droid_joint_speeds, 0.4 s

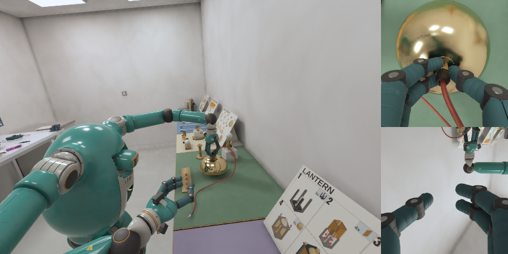R joints -9 80 12 122 -8 28 -4, 422 -264 298, 57 82 0, -82 57 1, 28, tips 0 -23 146, 12 22 147, -12 22 147. L joints 90 51 -74 65 -88 86 58, 594 242 134, 0 0 -100, 91 41 0, 4, tips 0 12 145, 12 -9 146, -12 -8 146. Torso joints 473. Base. Camera 453 -738 643, 1 95 -30, 99 -5 -10

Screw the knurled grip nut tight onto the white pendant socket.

[0.00, 0.00, 0.00, 0.00, 0.00, 0.00, 0.00, 0.78, 0.000, 0.000, 0.000, 0.000, 0.000, 0.000, 0.000, 0.000, 0.000, 0.00, -0.01, 0.00, 0.00, -0.02, 0.01, -0.68, 1.00, 0.000, 0.000, 0.000, 0.000, 0.000, 0.000, 0.000, 0.000, 0.000, 0.000, 0.000, 0.000, 0.000]
